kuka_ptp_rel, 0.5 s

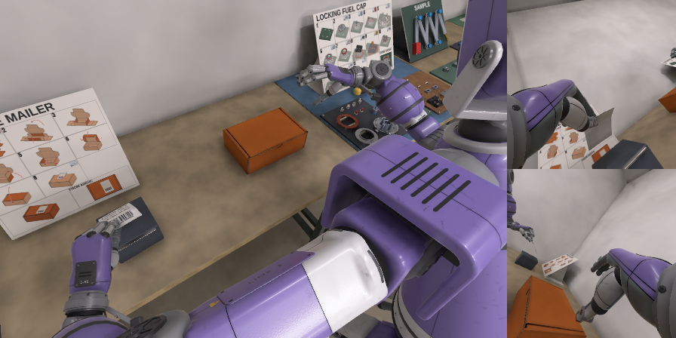R joints 44 31 -3 97 107 -61 -63, 535 -136 1012, 36 69 -63, 26 57 78, 84, tips 15 -2 124, 21 96 126, 4 96 125, -12 97 121. L joints 17 99 -52 78 62 79 31, 413 514 993, 77 -39 -51, -45 23 -86, 0, tips 15 -41 124, 17 -52 125, 6 -45 63, -10 -42 56. Torso joints 439. Base. Camera 37 446 1520, 51 -38 -77, -57 -82 3

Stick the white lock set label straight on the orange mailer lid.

R: PTP_REL {A1 0.28, A2 0.29, A3 -0.31, A4 0.05, A5 -0.40, A6 0.01, A7 0.49}
R: GRIP(82.6)
R: SET_thumb({thumb_x -0.5, thumb_y 1.4, thumb_z 0.0})
R: SET_index({index_x 0.0, index_y -1.4, index_z 0.0})
R: SET_middle({middle_x 0.0, middle_y -1.6, middle_z 0.0})
R: SET_ring({ring_x 0.0, ring_y -1.8, ring_z 0.0})
L: PTP_REL {A1 0.21, A2 1.12, A3 -0.28, A4 1.26, A5 0.55, A6 0.38, A7 0.11}
